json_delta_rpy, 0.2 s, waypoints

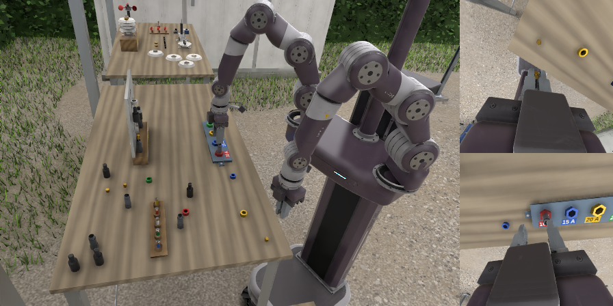R 279 -414 124, 0 0 -100, -31 -95 0, 42. L 322 20 108, 0 0 -100, 0 -100 0, 10. Base. Camera 888 442 815, -50 -63 -59, -81 58 8

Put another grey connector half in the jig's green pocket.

{"right": {"position": {"x": 78.0, "y": 61.0, "z": 1.2}, "rotation": {"roll": 0.3, "pitch": 0.5, "yaw": 0.1}}, "left": {"position": {"x": 0.8, "y": -0.4, "z": -0.3}, "rotation": {"roll": 0.1, "pitch": 0.0, "yaw": -0.1}, "grip": 0.00}, "base": {"forward": 0.6, "left": 0.3, "turn_left": 0.0}}
